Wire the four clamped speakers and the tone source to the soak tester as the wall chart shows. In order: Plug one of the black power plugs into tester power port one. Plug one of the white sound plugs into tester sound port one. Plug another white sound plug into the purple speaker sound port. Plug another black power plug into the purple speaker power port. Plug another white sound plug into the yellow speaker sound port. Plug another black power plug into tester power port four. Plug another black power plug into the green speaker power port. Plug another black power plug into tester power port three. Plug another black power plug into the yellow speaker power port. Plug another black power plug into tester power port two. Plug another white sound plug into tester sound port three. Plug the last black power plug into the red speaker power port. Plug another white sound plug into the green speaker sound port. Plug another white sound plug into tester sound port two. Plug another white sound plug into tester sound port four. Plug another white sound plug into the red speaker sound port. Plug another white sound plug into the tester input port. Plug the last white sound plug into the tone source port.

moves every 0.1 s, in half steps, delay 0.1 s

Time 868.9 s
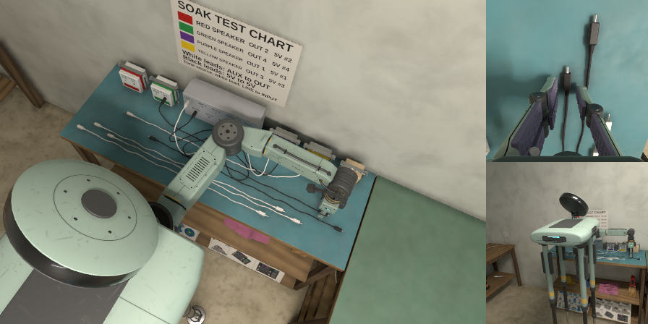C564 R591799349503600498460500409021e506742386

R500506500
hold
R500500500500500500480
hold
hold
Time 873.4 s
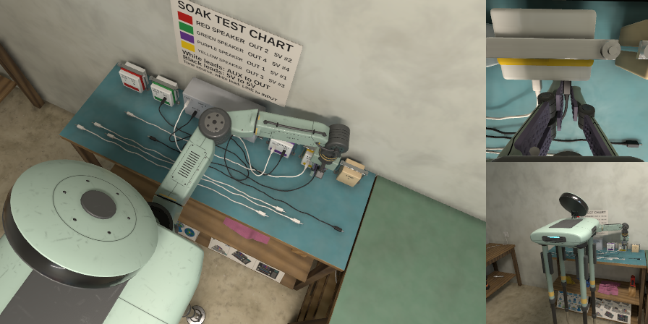C564 R587790383500600503591501459010e497732390

R508500513
R503500504
R499500496
hold
R499500496
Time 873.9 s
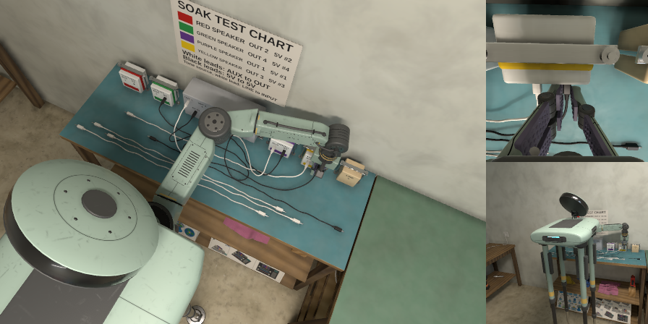C564 R587790384502600504591500459010e496732390

hold
hold
R499500496498500500510
hold
hold
hold
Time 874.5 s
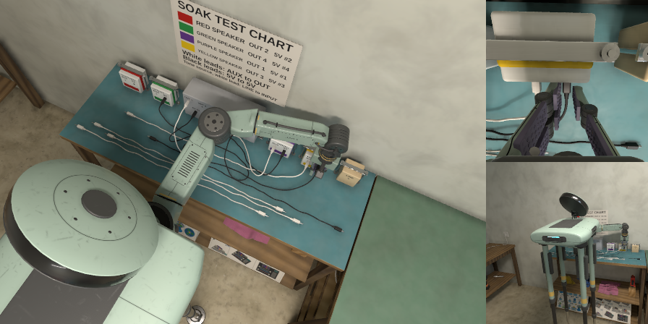C564 R587790384502600504591500459019e496733391

hold
hold
R497490496
R497474492e495480497
R495462479502504500532
R492464459502508500500
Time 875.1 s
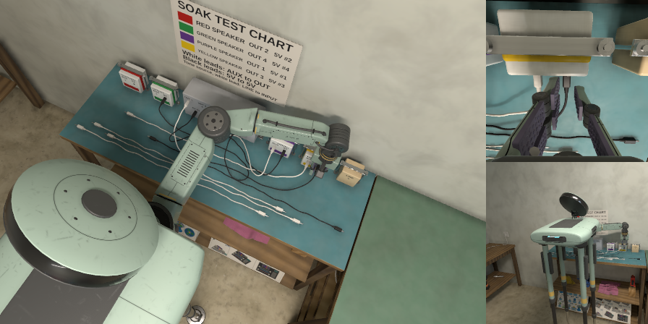C564 R587787382502600504591500459020e496731390

R498474446500522500500
R509490442498546500500
R520502442498564500500e525508490
R525508441500568500500e532506485
R527508439500568500500e538508482
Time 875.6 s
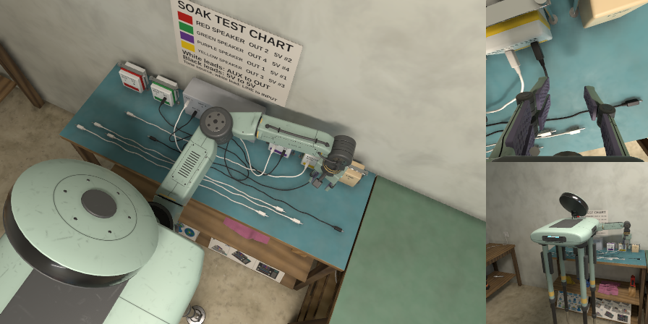C564 R588783368503600503571500429051e498729389

R529508437500570500500
R529508437500570500500
R529508437500570500500
R527508437500570500500e541510476
R527508439500570500500e538506474
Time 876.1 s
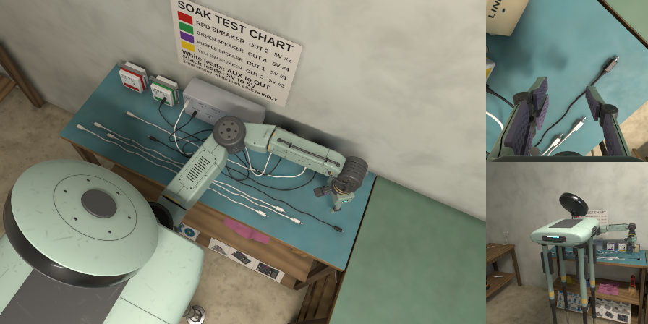C564 R595785351504600501514500401052e508733384

R527508439500570500500e540508472
R525510441500570500500
R519514453500556500500
R513520468500534500500
R508520485500514500500
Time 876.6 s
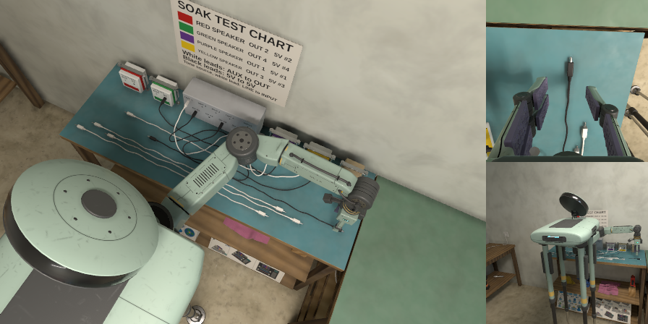C564 R601788337503600499458500409052e517736376

hold
R502502498
hold
hold
R500514502500500500468
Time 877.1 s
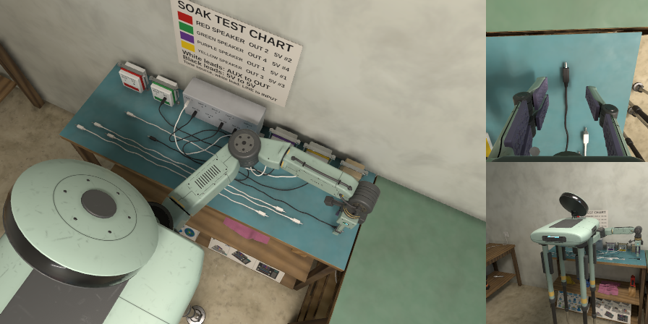C564 R602790335503600498455500411052e519737375

R500530502
R502542502
R502542500e500512502
R502536500e498510502
R500528500
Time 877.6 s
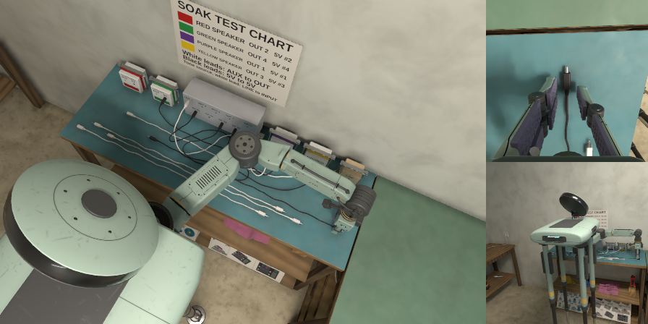C564 R602798336503600498455500411023e519741376

R500516500
hold
hold
R500500500500500500480
hold
hold
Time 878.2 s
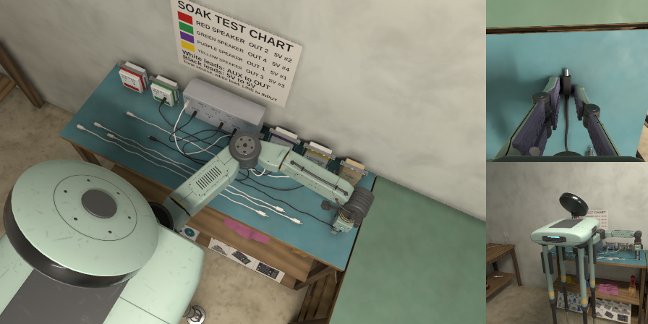C564 R602801336503600498455500411018e519743376

hold
hold
hold
hold
hold
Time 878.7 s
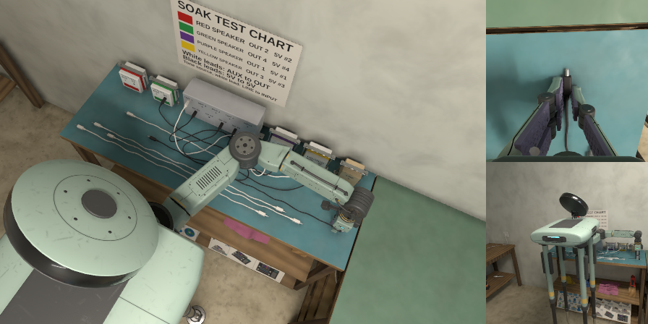C564 R602801336503600498455500411010e519743376

hold
hold
R494480503
R489460506500498500500
R474440516500490500500
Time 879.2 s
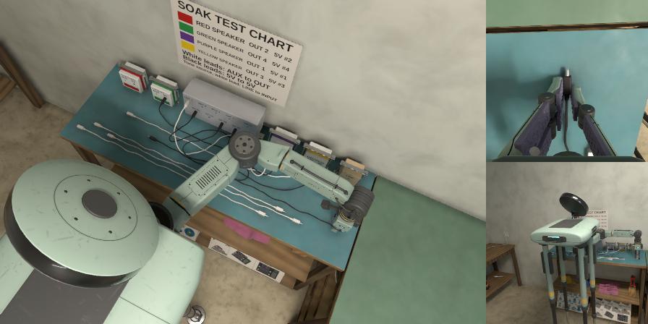C564 R602798336503600498455500411010e519742376

R462428526500480500500e461458524
R445416537500470500500e448450530
R434410544498464500500e436448534
R423416552498460500500e425452536
R416428559500458502500e415458537
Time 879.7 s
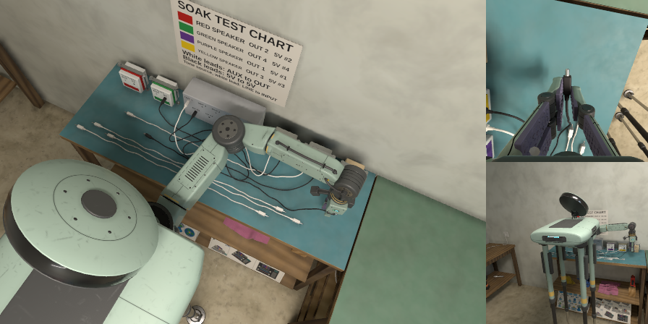C564 R589778345505600499477500403010e507731383

R407460565500462502500e407474539
R401486568498466502500e395488542
R394500573498466502500e387498540
R396502573498466502500e383502532
R396502573500466502500e382502522
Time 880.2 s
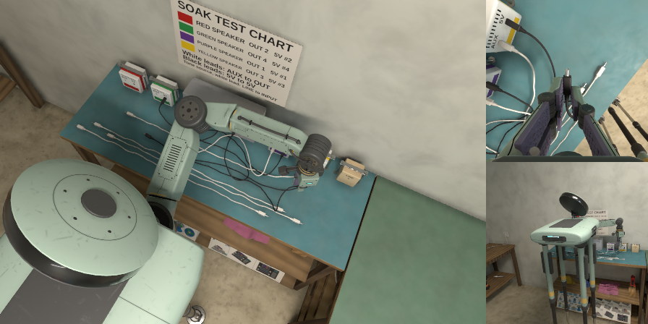C564 R563771363505600501511500401010e481725395

R395502571500468502500e385502514
R392502573498468502500e380506506
R394502573498468502500e382506498
R394502573500466502500
R395502571500466502500
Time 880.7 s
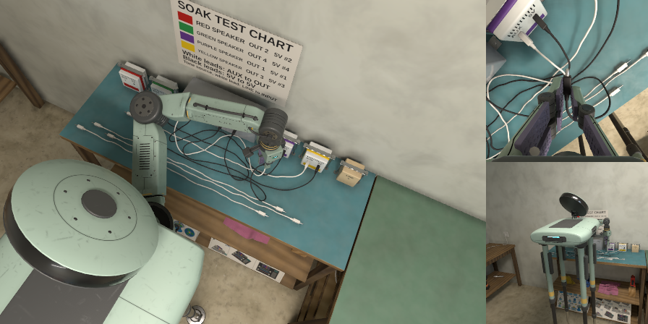C564 R536771383505600501540500408010e449726398

R396504573500466502500e393514478
R398502572500468500500e400510471
R394502575500466500500e403510464
R394502573500466502500e411514463
R394502573500468502500e421512461
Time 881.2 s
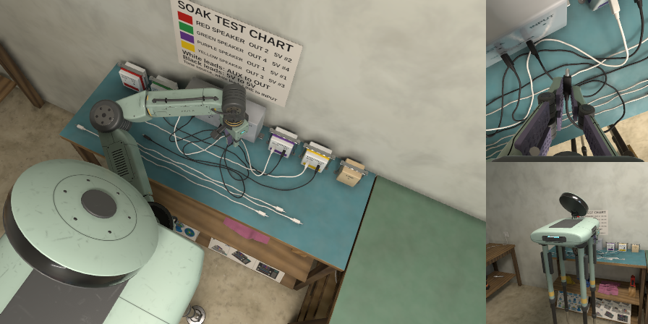C564 R509771402504600503566499425010e421730392

R397504570500468502500e429510460
R405522567500466500500e438518463
R418544559500464500500e449526469
R444570545500466502500e465532481
R474584528500474502500e483534495
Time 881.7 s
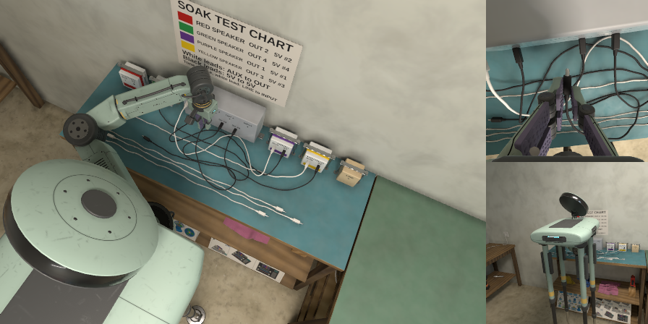C564 R484778420503600503586499449010e403735383

R497566521502484502500
R505538521502490500500
R508518525
R510510523
R506504515
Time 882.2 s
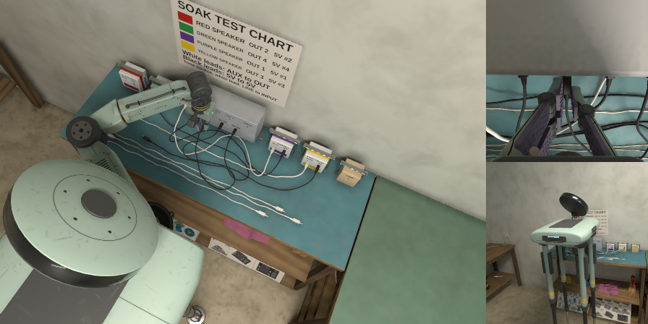C564 R484790426502600504591499459010e402741384

hold
hold
hold
R503498504
R503496506
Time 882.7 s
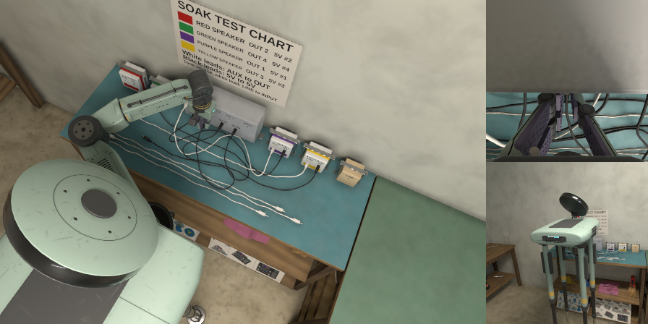C564 R484791428502600504591499459010e403742385

R503496508
R503498510
R505500509
R506500511
R508500513
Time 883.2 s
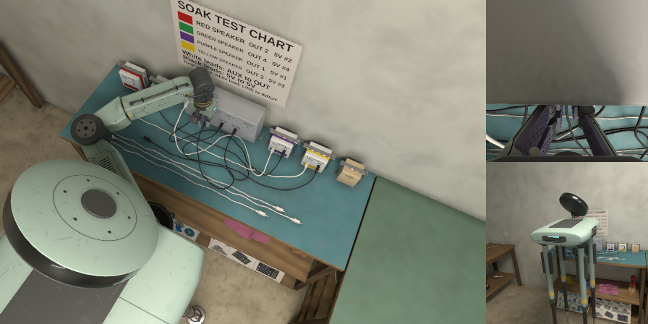C564 R485790429502600503591500459010e405741386

R509500517
R509500519
R509500519
R508500513
hold
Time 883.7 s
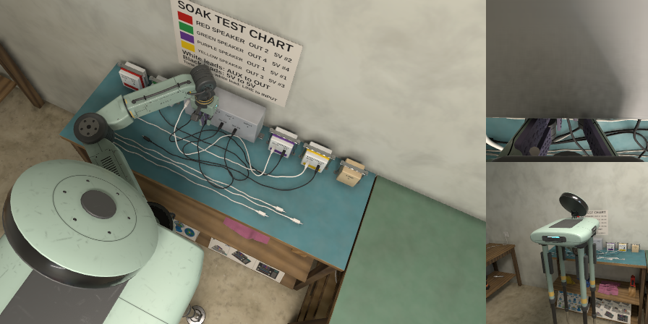C564 R486790431501600502591500459010e407742387

R505500505
R502500500
hold
R502500500
hold
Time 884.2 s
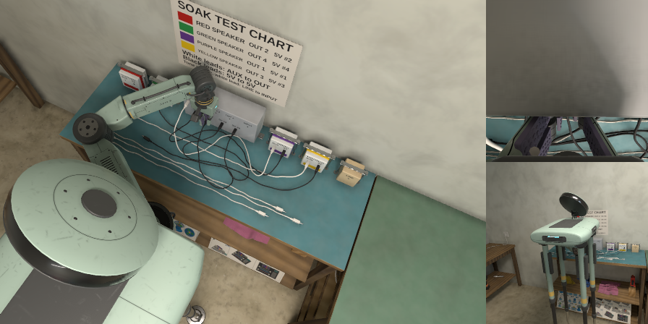C564 R486790431502600504591500459010e406742387

hold
R502500500500500500510
hold
hold
hold
hold
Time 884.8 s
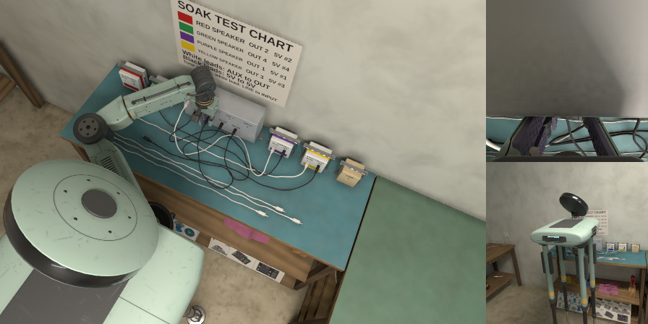C564 R486790431502600504591500459020e406742387

hold
R498490498
R497474494e497480494
R490452487500494500500
R481434481500480500500
R459428484500464500532
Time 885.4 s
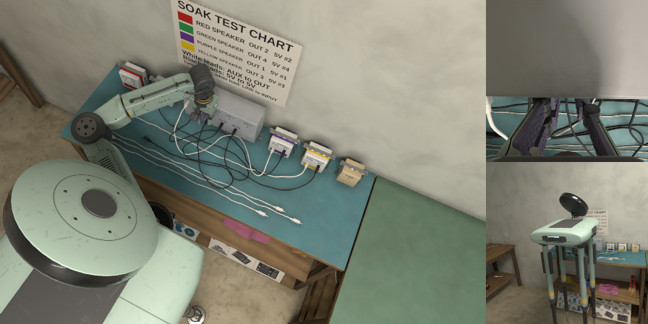C564 R485785430502600504592500461020e405738386

R432436492500450500500e463460459
R408456504498442500500e452470449
R393480516498438500500e449484447
R385498526498436500500e452496449
R383502528498438500500e456498450
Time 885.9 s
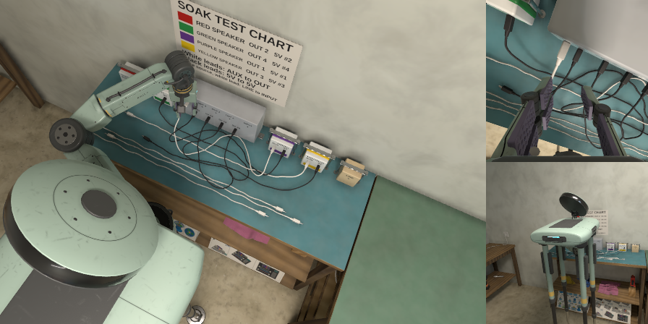C564 R466771429500600504600499504044e395731375

R383508526500438500500e461502453
R385520526500436500500e465504457
R391534527500434502500
R395548526498434502500
R402554523500436500500
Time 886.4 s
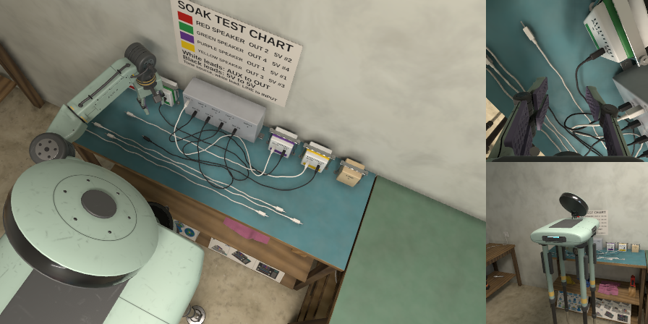C564 R436775437499600503581499559052e385732364

R408556520500438500500e481522479
R429550515500450502500e488514486
R455544511500470502500e493514493
R481530505500488502500
hold
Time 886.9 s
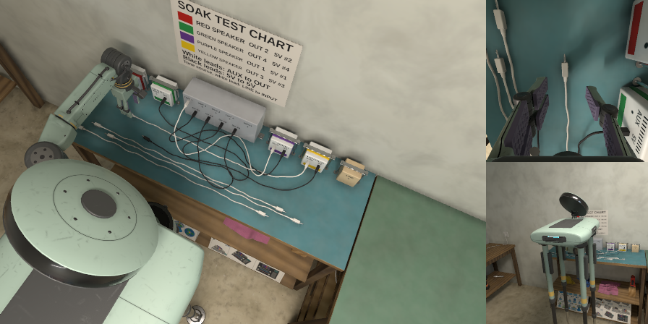C564 R416789442498600501545500589052e381737359

R500502500
hold
hold
R500514500500500500468
R498528498
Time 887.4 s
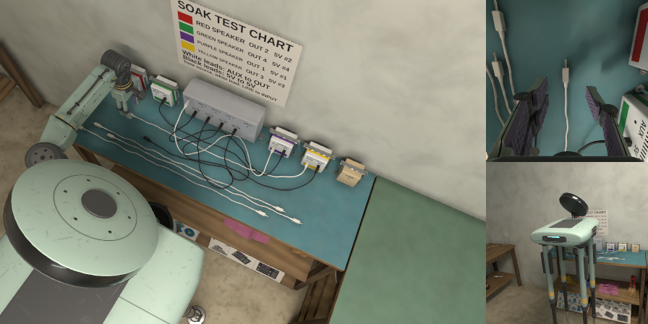C564 R415791442497600501543500590052e380738359

R498538498500498500500
R498538498
R498534500
R498528500
R500518500
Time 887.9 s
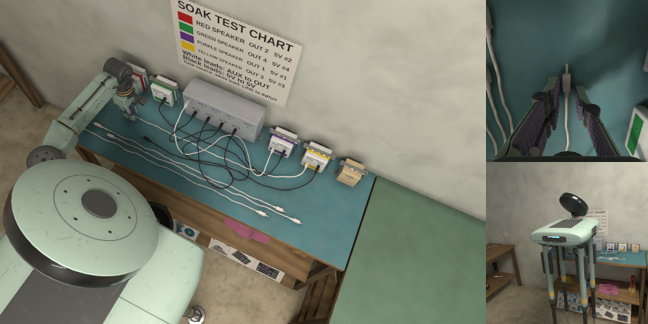C564 R414800442497600501543500591020e379743359

Re500498500
hold
R500498500502500500480
hold
R500500500500500500500
